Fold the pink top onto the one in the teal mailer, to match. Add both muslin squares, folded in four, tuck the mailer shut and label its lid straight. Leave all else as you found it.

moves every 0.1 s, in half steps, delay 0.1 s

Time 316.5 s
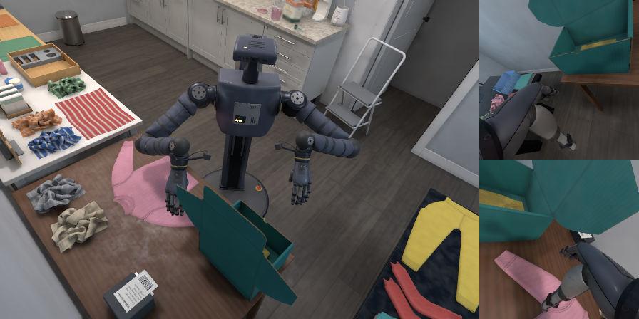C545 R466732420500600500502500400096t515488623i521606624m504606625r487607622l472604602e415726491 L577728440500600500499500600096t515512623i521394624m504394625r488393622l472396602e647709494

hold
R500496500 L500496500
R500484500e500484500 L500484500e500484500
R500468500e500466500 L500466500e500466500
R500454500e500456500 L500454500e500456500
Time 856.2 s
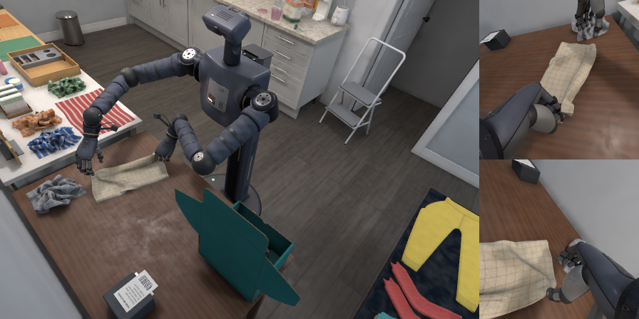C545 R365743466505600498474500403061t515509624i521585626m504584625r487585622l473587609e382692569 L425754499472593522531487594000t515457621i521452625m505459622r488453622l472451609e484699442

R498500505500532500500
R498500505500532500500
R498500505500532500500
R498500505500532500500
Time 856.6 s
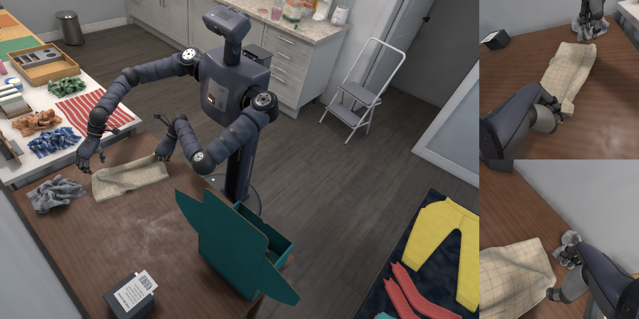C545 R365743467505600497455499411061t515509624i521585626m504584625r487585622l473587609e382692570 L425754499472593522531487594000t515457621i521452625m505459622r488453622l472451609e484699442

R500500504500526500500
hold
hold
hold
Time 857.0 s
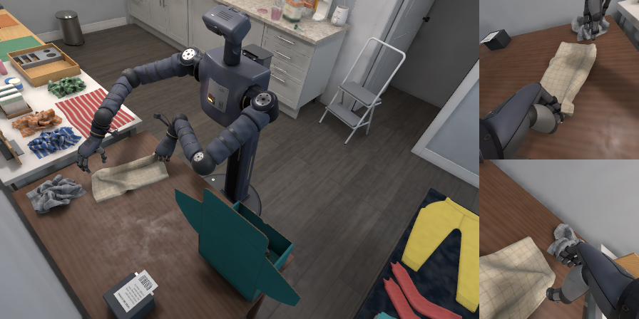C545 R364743468504600496440499420061t515509624i521585626m504584625r487585622l473587609e383694570 L425754499472593522531487594000t515457621i521452625m505459622r488453622l472451609e484699442

R504538507502510499500
R506572512503518501500e512526501
R505564511503514501500
R501532506500506500500
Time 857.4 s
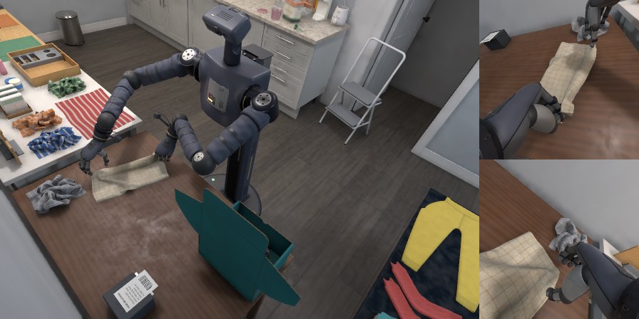C545 R365751469504600497434500425061t515509624i521585626m504584625r487585622l473587609e384697570 L425754499472593522531487594000t515457621i521452625m505459622r488453622l472451609e484699442

R502518504500504500500
R501518502
R501518502500502500500
R501516502500502500500
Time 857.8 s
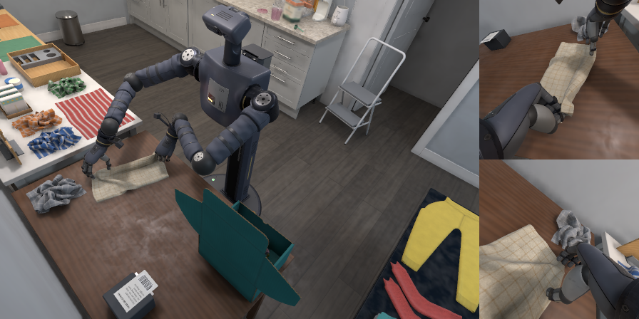C545 R365757470504600497431500427061t515509624i521585626m504584625r487585622l473587609e385700570 L425754499472593522531487594000t515457621i521452625m505459622r488453622l472451609e484699442

R500510500500502500500
hold
hold
hold
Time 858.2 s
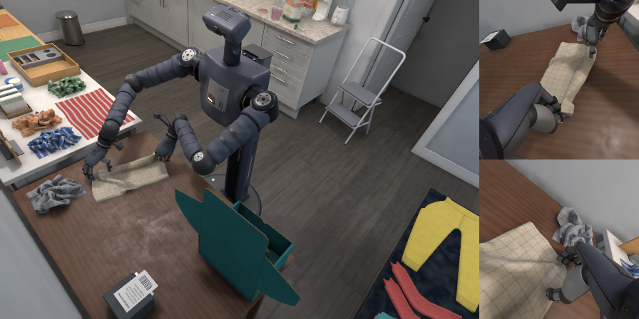C545 R365759470504600497431500428061t515509624i521585626m504584625r487585622l473587609e386700570 L425754499472593522531487594000t515457621i521452625m505459622r488453622l472451609e484699442

hold
R502502499
R502504499
R501506502
R501504502
R500504500
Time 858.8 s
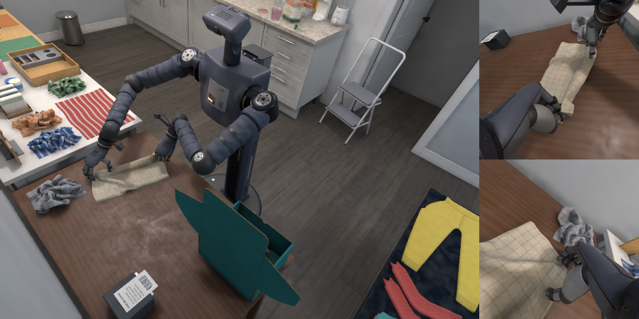C545 R366760470504600497431500428061t515509624i521585626m504584625r487585622l473587609e386701570 L425754499472593522531487594000t515457621i521452625m505459622r488453622l472451609e484699442

hold
hold
Rm500501500
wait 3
R501504502m500501501
R501506502
hold
R500506500m500501501
hold
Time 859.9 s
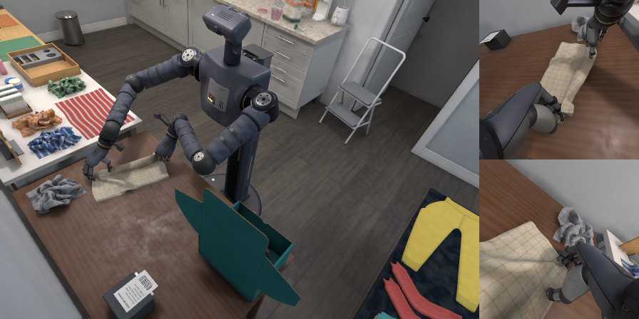C545 R365760470503600496431500428061t515509624i521585626m504584625r487585622l473587609e386701570 L426754499472593522531487594000t515457621i521452625m505459622r488453622l472451609e484699442

hold
Rm500502501
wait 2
Rt500506501i500496500m500496501r500495500l500494500
Rt500506500m500495500
Ri500496500r500495500l500495500
R501508502t500504500i500495500m500495500r500495500l500495500
Rt500504500m500495500r500495500l500495500
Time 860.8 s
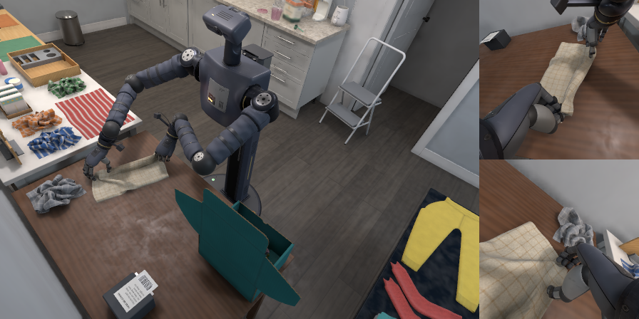C545 R365760470503600496431500428052t515513624i521580626m504580625r487580622l473580609e386701570 L426754499472593522531487594000t515457621i522452625m505459622r488453622l472451609e484699442

Rt500504500i500495499r500495500l500495500
Rt500505500i500494500m500496501r500495500l500495500
R500506500m500496501r500495500l500495500
Rt500505500i500496500m500496500r500495500l500495500
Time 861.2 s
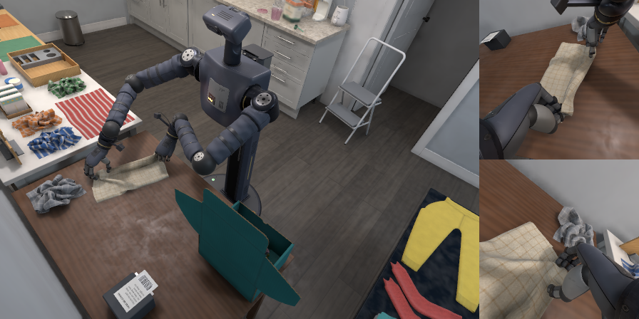C545 R365760470504600497431500428045t515515624i521575625m504576625r488574622l473575609e386701570 L426754499472593522531487594000t515457621i522452625m505459622r488453622l472451609e484699442

Rt500505500i500494500m500495500r500495500l500495500
Rt500505500i500494500m500495500r500495500l500495500
Rt500505500i500495500m500496500r500495500l500495500
Rt500506500i500494500m500496501r500495500l500495500
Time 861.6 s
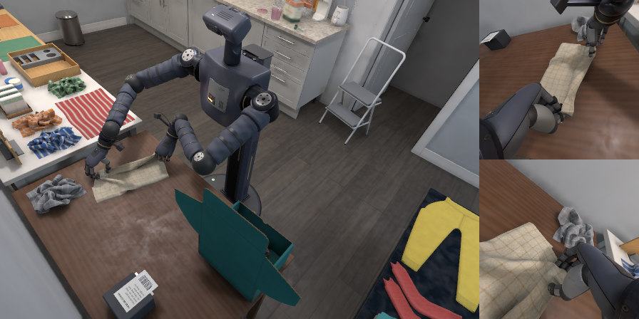C545 R366760470504600497431500428036t515519625i521568626m504570625r488568622l472568609e386701569 L426754499472593522531487594000t515457621i522452625m505459622r488453622l472451609e484699442

R500508500t500506500i500494500m500496501r500495500l500495500
Rt500507500i500494500m500495501r500495500l500495500
Rt500508500i500494500m500495500r500495500l500495500
R501508502t500508500i500494500m500495500r500495500l500495500
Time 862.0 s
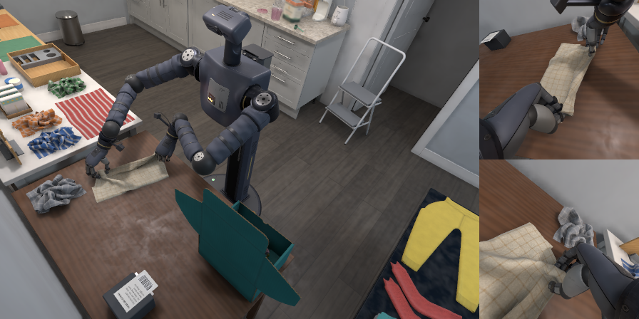C545 R366760470504600497431500428025t515522625i521560626m504564625r488560622l472561609e386701569 L426754499472593522531487594000t515457621i522452625m505459622r488453622l472451609e484699442

Rt500504499i500494500m500495500r500495500l500495500
Rt500503499i500493500m500495500r500495500l500495500
Ri500493499m500495500r500495500l500495500
Ri500492498m500495500r500494500l501495500
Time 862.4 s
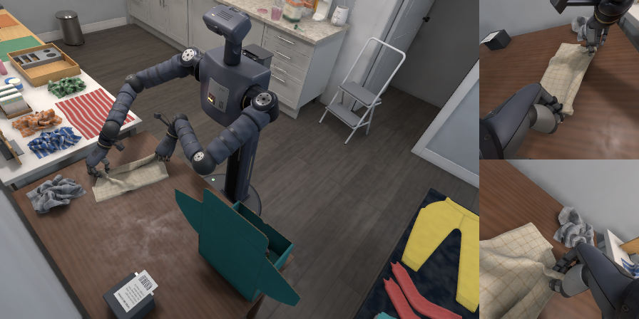C545 R366760470504600497431500428016t515524625i521553626m504558625r487554622l472555609e386701569 L426754499472593522531487594000t515457621i522452625m505459622r488453622l472451609e484699442

Rm500495500r500494500l501495500
Rm500495500r500495500
R498510501m500495500
Rm500495500
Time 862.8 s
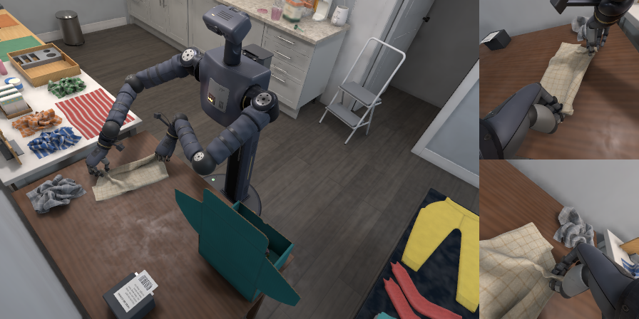C545 R366760470504600497431500428010t515524625i521547624m504551625r487548622l473549609e386701569 L426754499472593522531487594000t515457621i522452625m505459622r488453622l472451609e484699442

Rt500506499i500502500m500498500
Rt501522495i499494497m500498498
Rt503537487i498485493m500494496
Rt505545478i498480489m501491494
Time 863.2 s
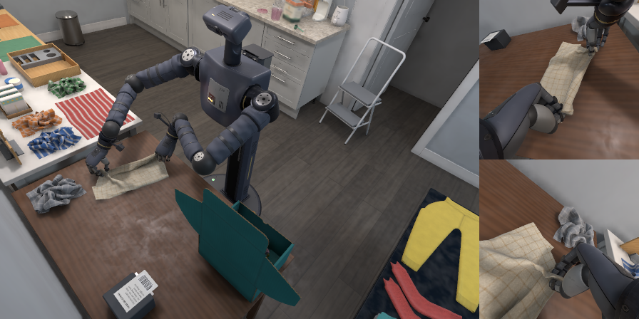C545 R366760470504600497431501428002t516530624i520546624m504548624r487547622l473549609e386701569 L426754499472593522531487594000t515457621i522452625m505459622r488453622l472451609e484699442

Ri498479489m501490495 Lt505471483i496524487
Rt505542478i497479488m501489495
R498508501i497478488
Rt505543478m499488494
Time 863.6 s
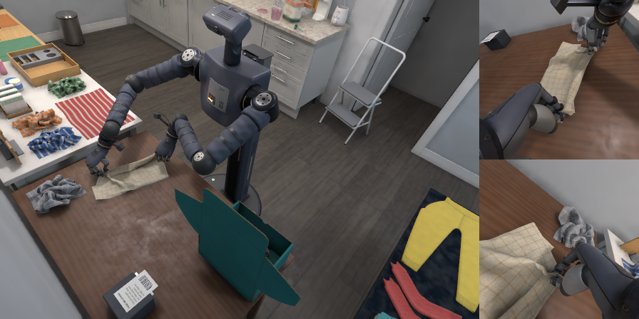C545 R366760470504600497431500428001t516531624i521546624m504547624r487547622l473549609e386701569 L426754499472593522531487594000t515457621i522451625m505459622r488453622l472451609e484699442

Rt505545477
hold
Rm501488494
R500508500
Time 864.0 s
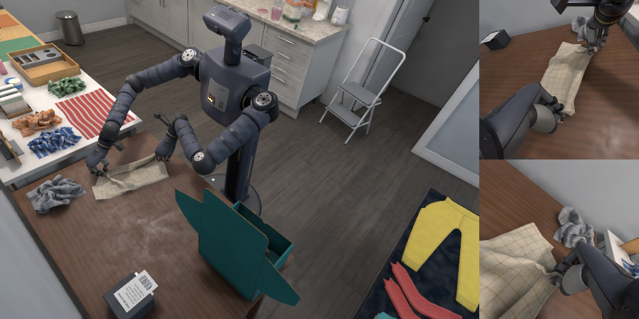C545 R366760470504600497431500428000t516531624i521546624m505547625r487547622l473549609e386701569 L426754499472593522531487594000t515457621i522451625m505459622r488453622l472451609e484699442

hold
R500508500
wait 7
R500506500
hold
hold
hold
R500494500
R500488500
R499482498
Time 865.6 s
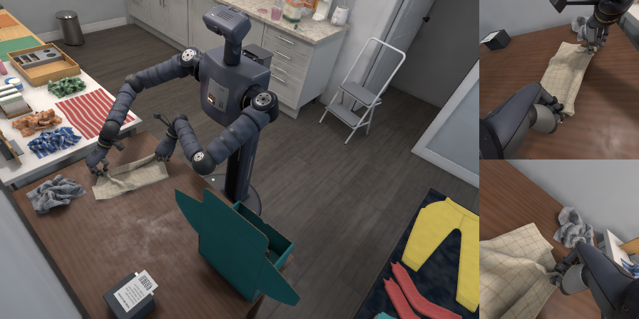C545 R366759470504600497431501428000t516532625i521547624m505547626r487547622l473549609e386701569 L425754499472593522531487594000t515457621i522451625m505459622r488453622l472451609e484699442

R501478497498500501500
R504472491
R509468487500498500500
R512466483500496500500
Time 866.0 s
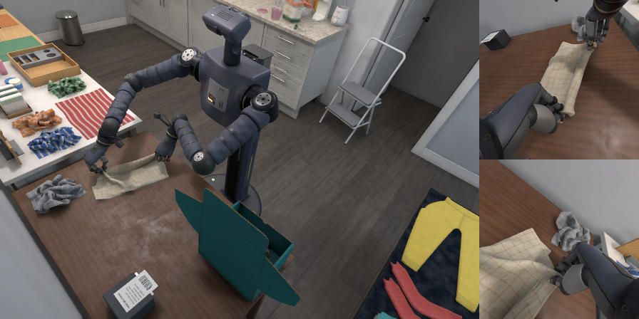C545 R367753468504600496431500428000t516532625i521547624m505547626r487547622l473549609e385699569 L425754499472593522531487594000t515457621i522452625m505459622r488453622l472451609e484699442

R512470483500494500500
R506482490
hold
hold
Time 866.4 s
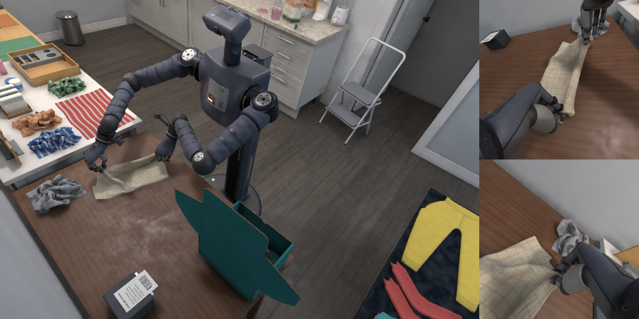C545 R368749466504600497433500426000t516532625i521547624m505547626r487547622l473549609e384698567 L425754499472593522531487594000t515457621i522452625m505459622r488453622l472451609e484699442

hold
R512484487500496500500 L507476492497500499500
R521468476500494500500 L514452484496500497500
R525462469500492500500 L516444478496500496500
R525464469500492500500 L516446478e500470482
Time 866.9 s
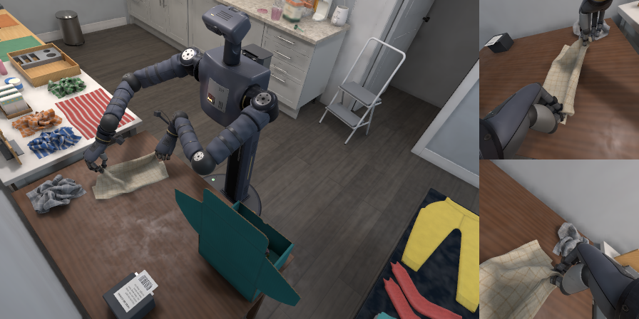C545 R371745463504600497435500424000t516532625i521547624m505547626r487547622l473549609e384696564 L427747497473594521531488594000t515457621i522452625m505459622r488453622l472451609e484696439

R521462471500492500500 L514444479498498496500e500468482
R523464470499492498500 L516446478496498496500e502470481
R528468461 L525452469496500496500e513472473
R535474453 L534458456e528470461
